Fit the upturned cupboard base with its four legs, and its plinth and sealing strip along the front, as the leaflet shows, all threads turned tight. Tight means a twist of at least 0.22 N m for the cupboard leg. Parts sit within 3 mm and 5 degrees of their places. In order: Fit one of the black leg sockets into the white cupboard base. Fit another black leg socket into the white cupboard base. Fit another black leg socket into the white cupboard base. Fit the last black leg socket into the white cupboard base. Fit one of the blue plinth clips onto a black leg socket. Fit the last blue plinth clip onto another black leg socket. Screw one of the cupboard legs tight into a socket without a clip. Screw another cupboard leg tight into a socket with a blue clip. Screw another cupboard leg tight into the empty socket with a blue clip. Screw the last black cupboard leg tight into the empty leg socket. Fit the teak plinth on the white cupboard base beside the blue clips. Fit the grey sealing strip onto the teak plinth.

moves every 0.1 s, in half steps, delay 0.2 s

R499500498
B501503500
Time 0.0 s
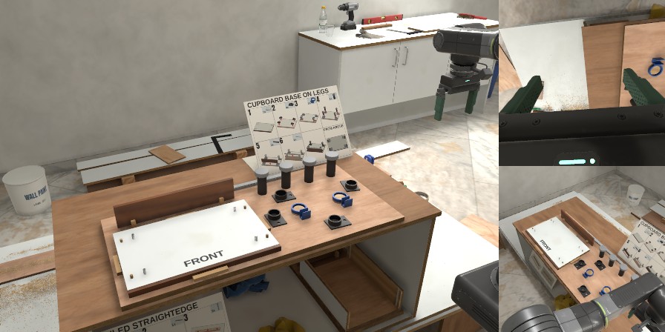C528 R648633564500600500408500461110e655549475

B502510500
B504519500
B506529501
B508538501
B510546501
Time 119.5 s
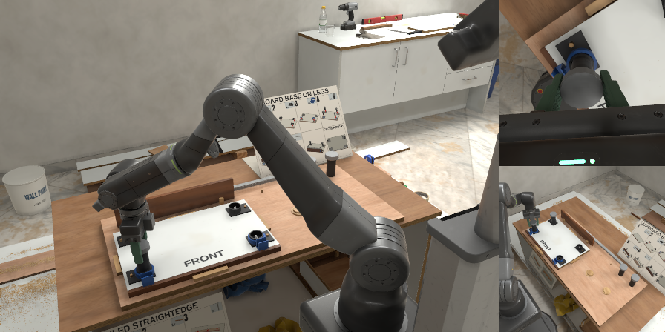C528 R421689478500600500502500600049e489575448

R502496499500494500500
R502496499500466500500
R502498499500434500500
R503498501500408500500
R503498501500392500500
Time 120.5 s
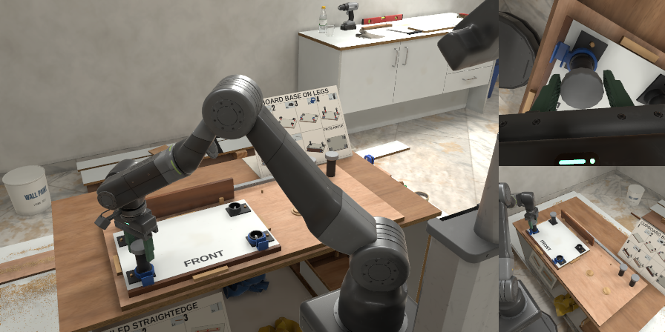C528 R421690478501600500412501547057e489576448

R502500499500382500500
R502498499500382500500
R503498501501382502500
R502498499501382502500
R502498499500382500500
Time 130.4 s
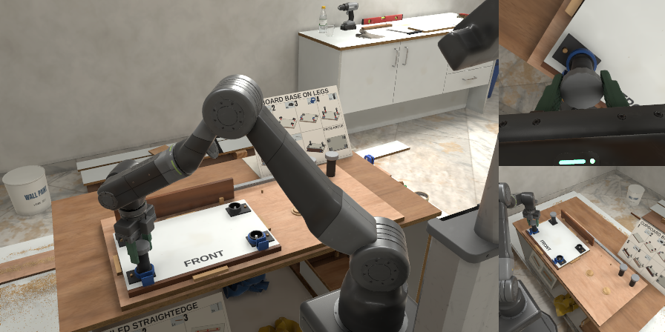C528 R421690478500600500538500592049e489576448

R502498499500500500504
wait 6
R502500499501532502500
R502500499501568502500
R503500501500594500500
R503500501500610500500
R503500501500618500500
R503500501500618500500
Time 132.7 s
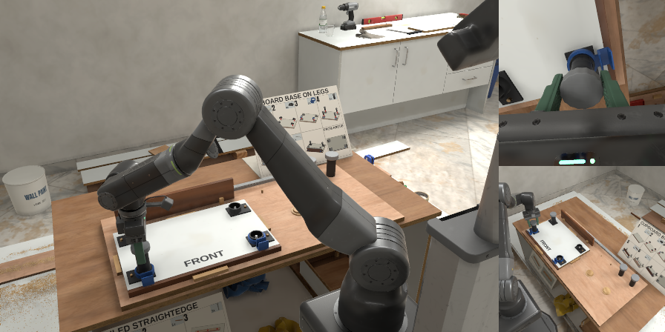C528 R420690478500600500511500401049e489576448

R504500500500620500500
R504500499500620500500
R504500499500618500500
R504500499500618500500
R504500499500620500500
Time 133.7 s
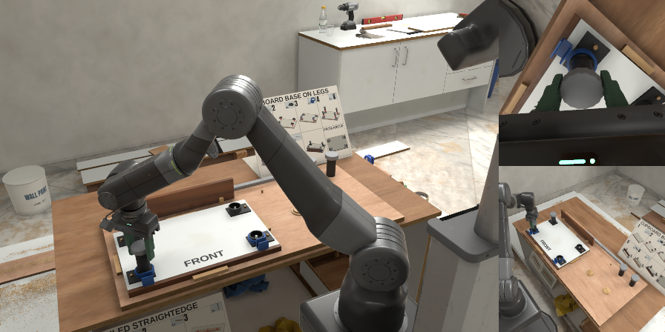C528 R421690478500600500414500551049e488576448

R502500499500602500500
R502500499500582500500
R502500499500548500500
hold
hold
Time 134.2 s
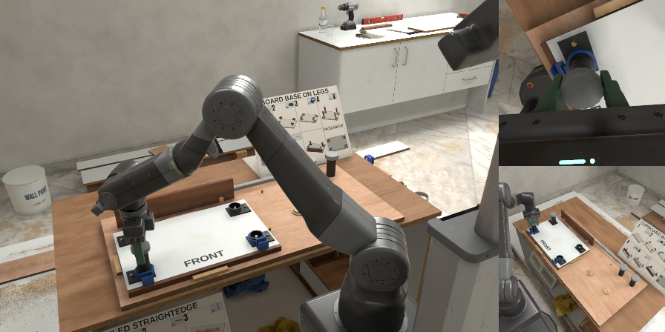C528 R421690478500600500493500600049e489576448

R502498499500500500500
hold
R502498499500500500510
R502498499500500500508
hold
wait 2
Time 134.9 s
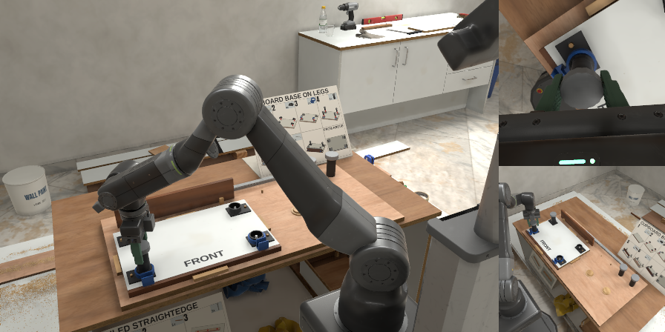C528 R421690478500600500501500600049e489576448

hold
R502500499500494500500
R502500499500466500500
R502498499500434500500
R503496501500408500500
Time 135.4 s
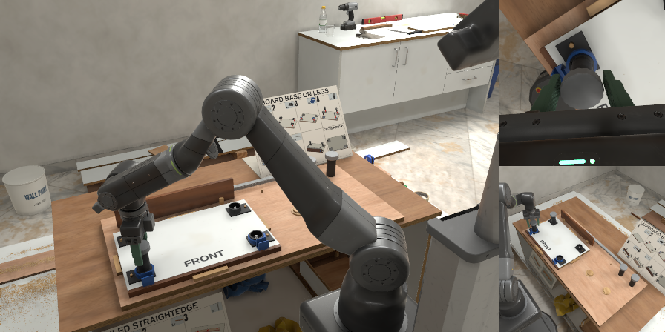C528 R420690478500600500496500600057e488576448

R504498500498392501500
R504498499498384501500
R502498499501382502500
R502498499501380502500
R502498499500382500500
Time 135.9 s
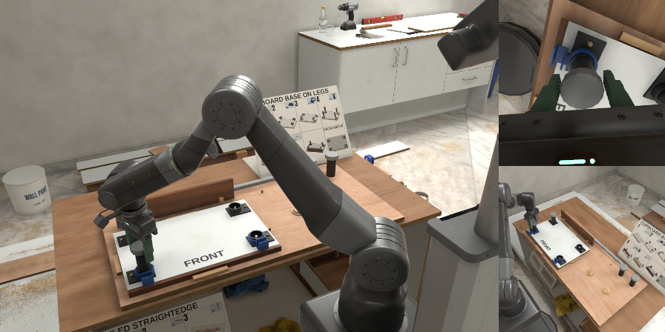C528 R421690478500600499417501556057e488576448

R502498499500382500500
R502498499500382500500
R504498499500382500500
R502498499500382500500
R503498501500380500500
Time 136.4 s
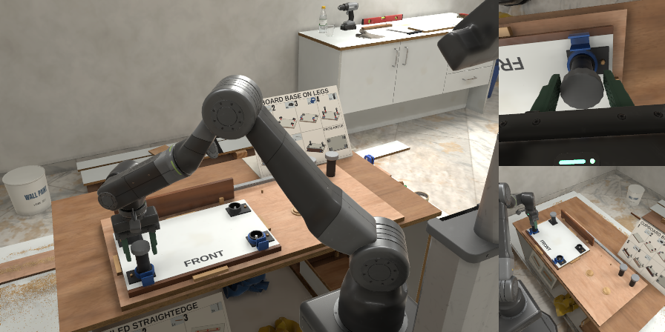C528 R421690478500600500413500452057e488576448

R503500501500380500500
R502500499500382500500
R502498499500382500500
R502498499501382502500
R502498499501382502500
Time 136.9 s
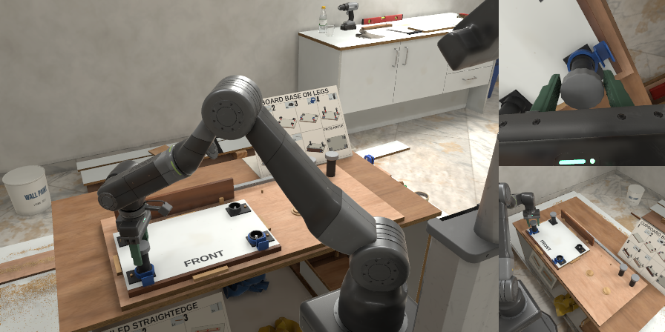C528 R420690478501600500504500400057e488576448

R502498499500382500500
R502498499500382500500
R502498499500382500500
R504498499500382500500
R504498499501382502500
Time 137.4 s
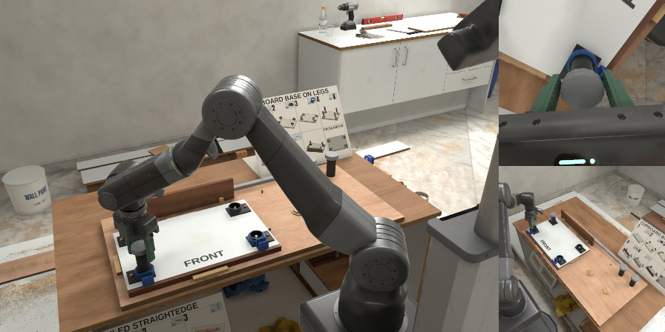C528 R420690478500600500591500459057e488576448

R502498499501382502500
R502498499500380500500
R502498499500384500500
R502498499500398500500
R503498501500418500485
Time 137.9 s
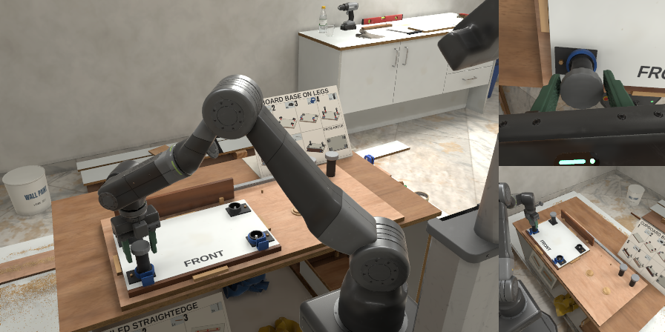C528 R421690478500600500577500563057e489576448

R502498499500452500500
R502498499
hold
hold
hold
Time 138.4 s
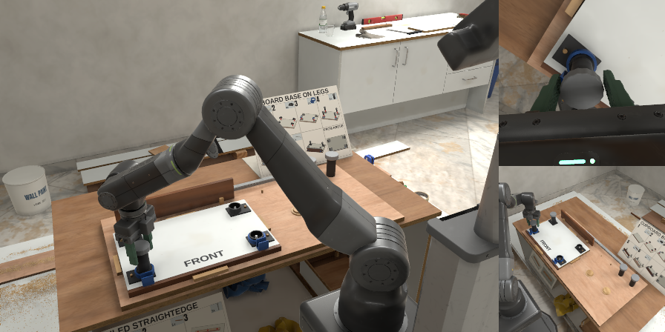C528 R420690478500600500538500592049e488576448

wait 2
R502498499500532500504
R502498499500568500500
R502498499500594500500
R502498499500610500500
R502498499500616500500
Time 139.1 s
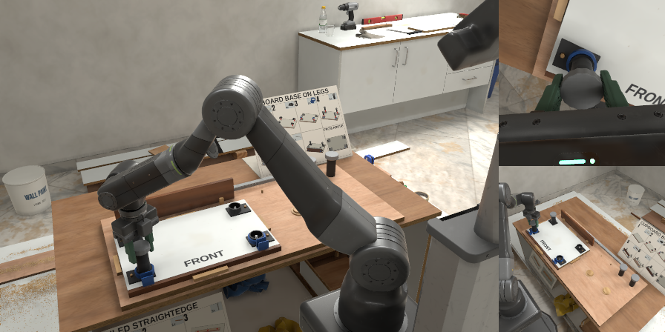C528 R420690478500600500566500575048e488576448

R502498499500618500500
R502498499500618500500
R502498499500618500500
R502498499500620500500
R502498499500620500500
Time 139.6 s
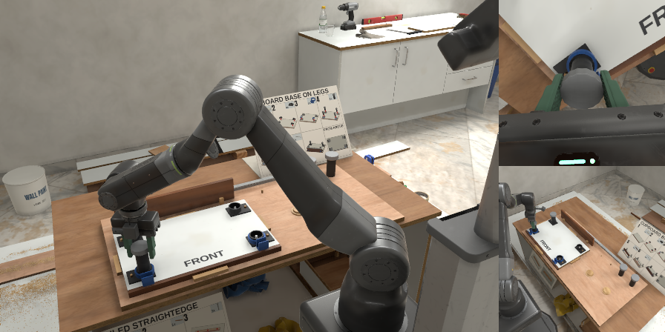C528 R420690478500600500597500476049e489576448

R502498499500618500500
R502498499500618500500
R502498499500618500500
R502498499500618500500
R502498499500618500500
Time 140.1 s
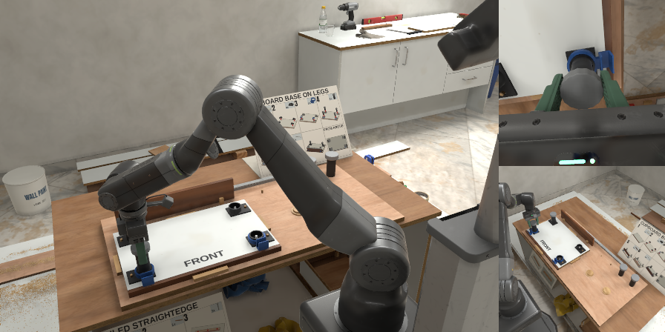C528 R421690478500600500522500402049e489576448

R502498499500614500500
R503498501500586500500
R503498501500556500500
R503498501500542500500
R502498499500540500500
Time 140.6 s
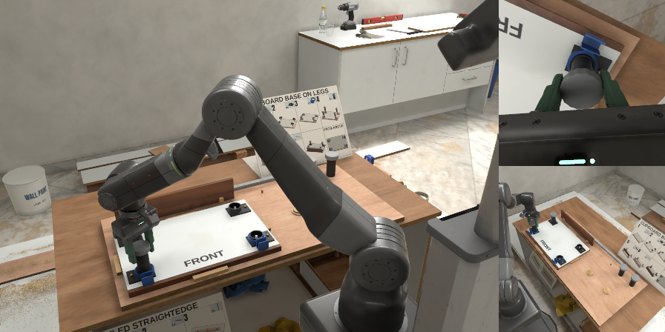C528 R421690478500600500434500425049e488576448

R502498499500540500500
R502498499500544500500
R502498499500572500500
R503498501500602500500
R503498501500614500500
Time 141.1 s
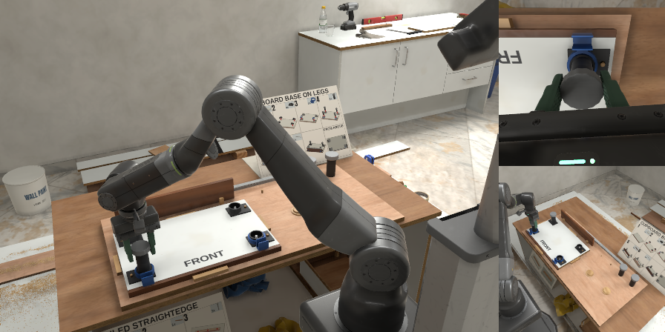C528 R420690478500600500409500458049e488576448

R503498501500618500500
R502498499500618500500
R502498499498618501500
R502498499498618501500
R503498501500616500500
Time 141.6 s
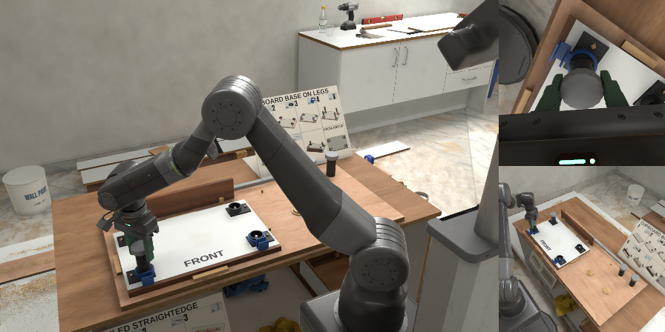C528 R420690478500600500420500559049e488576448

R504498500500604500500
R504498500500584500500
R504498500500548500500
hold
hold
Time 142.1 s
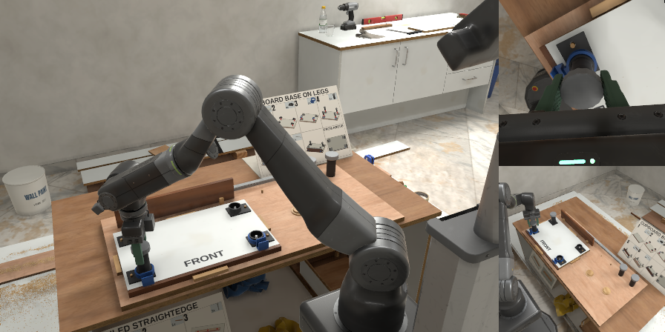C528 R420690478500600500498500600049e489576448

hold
R504498499500500500510
R504498499500500500508
hold
hold
R502500499500482500500
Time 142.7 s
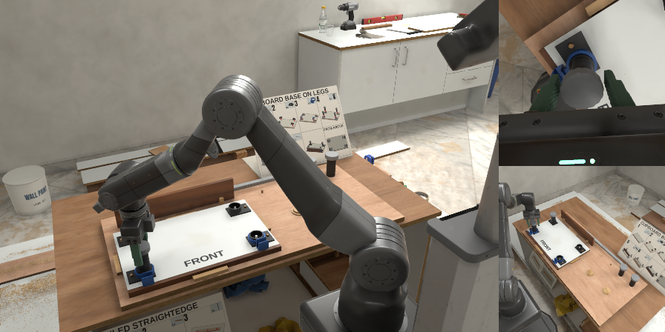C528 R421690478500600500501500600058e489576448

R502500499500452500500
R502498499500424500500
R502498499500402500500
R502498499500390500500
R502498499500386500500
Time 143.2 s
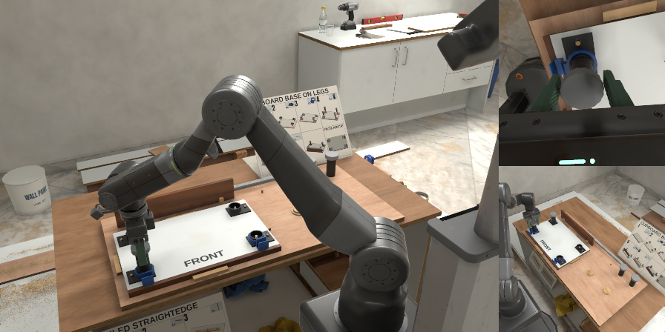C528 R421690478500600500461500592057e488576448

R503498501500386500500
R503498501500388500500
R502498499500388500500
R502498499500386500500
R504498499500394500500
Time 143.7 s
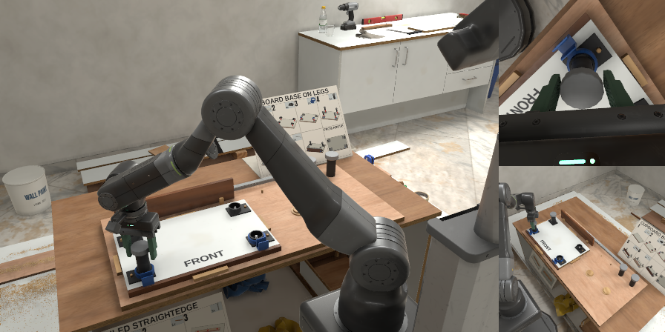C528 R421691478501600500401501511057e488576448

R504498499500410500500
R502498499500438500483
R502498499500472500500
hold
hold
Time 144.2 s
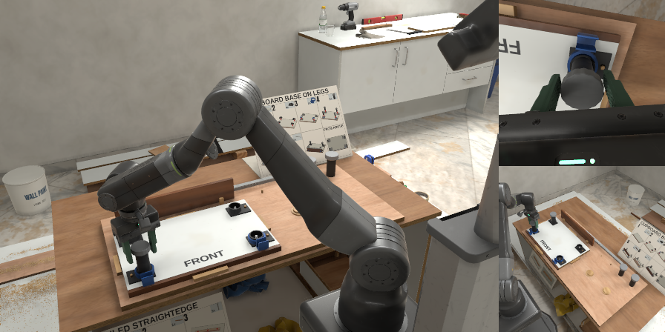C528 R421691478501600500422501438057e488576448

hold
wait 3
R502498499500532500500
R502498499500566500500
R502498499500590500500
R502498499500604500500
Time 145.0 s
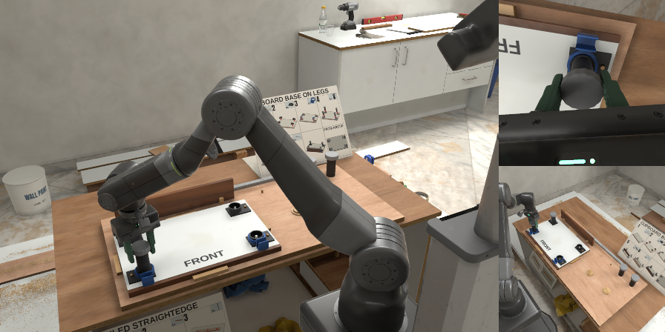C528 R421691478501600500417501444049e488576448

R502498499500612500500
R503498501500610500500
R503498501500592500500
R503498501500568500500
R502498499500548500500
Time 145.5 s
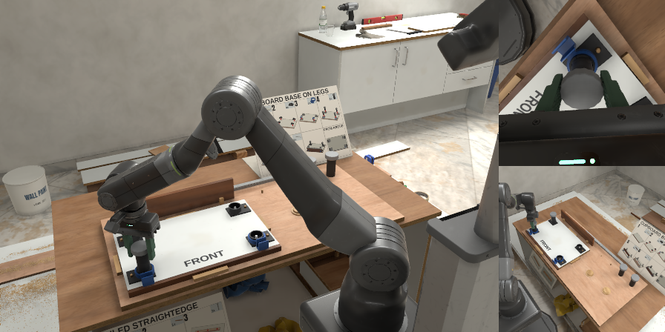C528 R421691478501600500406501535049e488576448

R502498499500534500500
R502498499500528500500
R502498499500528500500
R503498501500528500500
R503498501500528500500
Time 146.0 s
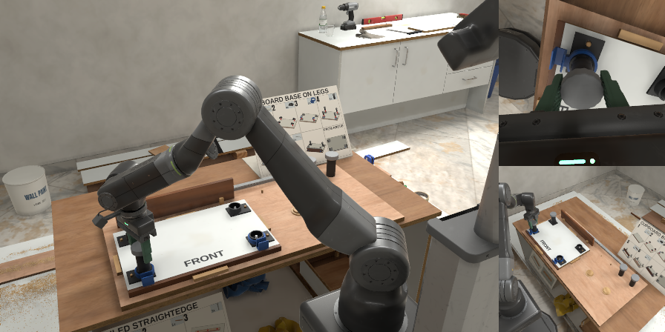C528 R420691478500600500431501572049e488576448

R503498501500530500500
R504498499500530500500
R504498499500522500500
R502498499500494500500
hold
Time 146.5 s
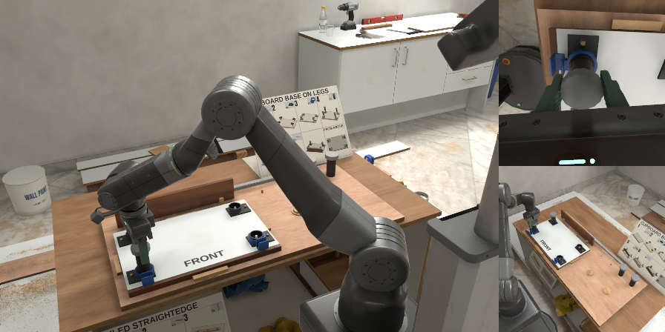C528 R420691478500600499450501587049e488576448

hold
hold
hold
R503498501500494500518
hold
hold
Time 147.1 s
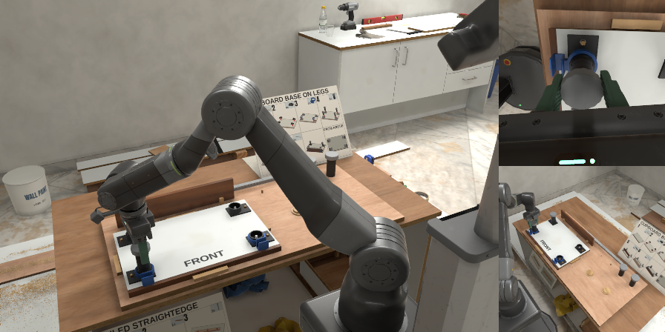C528 R420691478501600499449501586048e488576448

hold
hold
hold
R502480499
R504462500
R515444511
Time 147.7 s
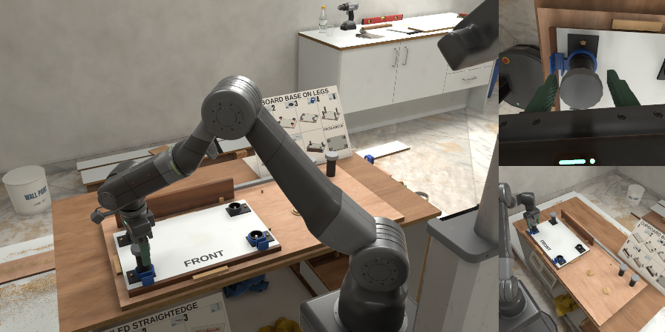C528 R420691478501600499447501585066e488576448

R530440527
R556454553501494502500
R580474576500488500500
R590488589500482500500
R590494591500474500500
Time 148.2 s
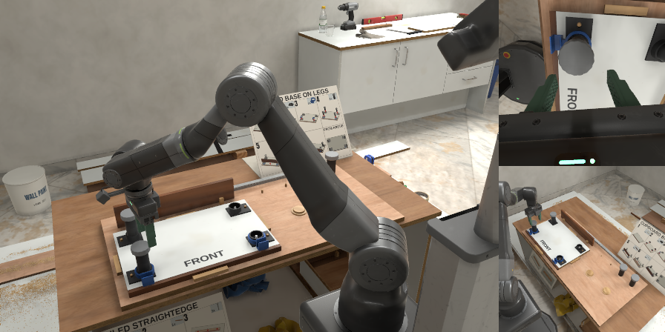C528 R427678485500600500446500584066e497569450

R592496588500466500500
R592496588502460499500
R592498588502454499500
R592498588502448499500
R592498590500446500500
